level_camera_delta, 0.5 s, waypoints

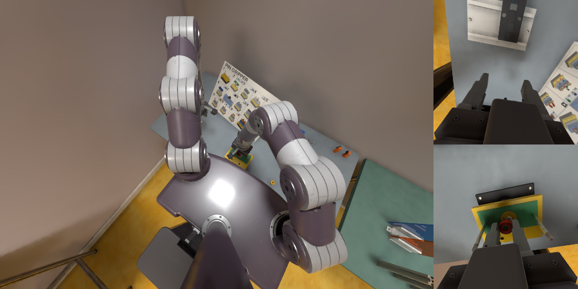R 127 830 291, 0 100 0, 81 0 -59, 26. L -90 769 472, 0 100 1, 58 -1 81, 65. Base. Camera 917, 0 92 38, 100 0 0

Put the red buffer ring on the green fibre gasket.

R510506502500500500474 L500500500499500500500 B500500500
